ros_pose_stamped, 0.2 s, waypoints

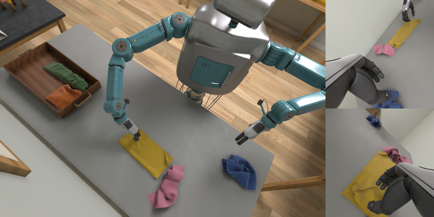R 540 -311 848, -1 0 -100, 44 90 0, 42, tips 15 18 124, 21 75 125, 4 75 125. L 438 224 1012, 0 1 -100, -82 58 1, 34, tips 15 -23 125, 21 -72 126, 4 -71 125. Base. Camera 854 -157 1792, -49 -4 -87, -29 95 12
right_pose: {position: {x: 0.5401, y: -0.3109, z: 0.8480}, orientation: {x: -0.224, y: -0.975, z: -0.001, w: 0.003}}
right_gripper: {position: 0.0418}
right_thumb: {thumb_x: 0.0146, thumb_y: 0.0185, thumb_z: 0.1243}
right_index: {index_x: 0.0213, index_y: 0.0754, index_z: 0.1253}
right_middle: {middle_x: 0.0037, middle_y: 0.0750, middle_z: 0.1254}
left_pose: {position: {x: 0.4383, y: 0.2237, z: 1.0116}, orientation: {x: -0.459, y: 0.889, z: 0.004, w: 0.002}}
left_gripper: {position: 0.0338}
left_thumb: {thumb_x: 0.0147, thumb_y: -0.0227, thumb_z: 0.1246}
left_index: {index_x: 0.0210, index_y: -0.0715, index_z: 0.1255}
left_middle: {middle_x: 0.0040, middle_y: -0.0714, middle_z: 0.1255}
base: {forward: 0.0000, left: 0.0000, turn_left: 0.000}

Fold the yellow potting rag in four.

right_pose: {position: {x: 0.5431, y: -0.3120, z: 0.8450}, orientation: {x: -0.215, y: -0.977, z: 0.000, w: -0.001}}
right_thumb: {thumb_x: 0.0147, thumb_y: 0.0187, thumb_z: 0.1243}
right_index: {index_x: 0.0212, index_y: 0.0749, index_z: 0.1252}
right_middle: {middle_x: 0.0037, middle_y: 0.0746, middle_z: 0.1253}
left_pose: {position: {x: 0.4383, y: 0.2236, z: 1.0116}, orientation: {x: -0.458, y: 0.889, z: 0.004, w: 0.002}}
left_gripper: {position: 0.0340}
left_thumb: {thumb_x: 0.0148, thumb_y: -0.0224, thumb_z: 0.1246}
